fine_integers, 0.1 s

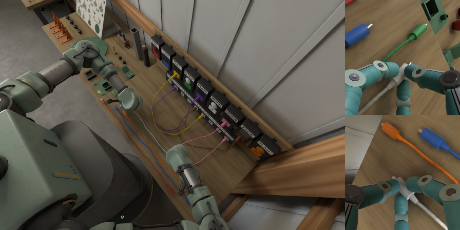R 406 -363 32, 1 -64 -77, -1 77 -64, 11, tips 0 -13 145, 14 6 146, -13 5 146. L 412 255 33, 1 64 -77, 1 77 64, 11, tips 0 11 146, 13 -6 146, -13 -6 145. Base. Camera 298 -285 894, 28 30 -91, 76 -65 2
40649,-36284,3220,-150,29538,-10634,1141,0,-1262,14537,1353,581,14592,-1273,521,14605,41220,25545,3309,185,29487,10702,1077,0,1133,14558,1284,-599,14578,-1335,-602,14549,0,0,0

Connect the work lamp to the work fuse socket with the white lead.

40607,-36117,4442,-142,29533,-10652,0,0,-1221,14518,989,577,14467,-878,487,14464,41058,25387,4495,184,29483,10719,0,0,1054,14523,858,-533,14420,-963,-558,14410,0,5,3
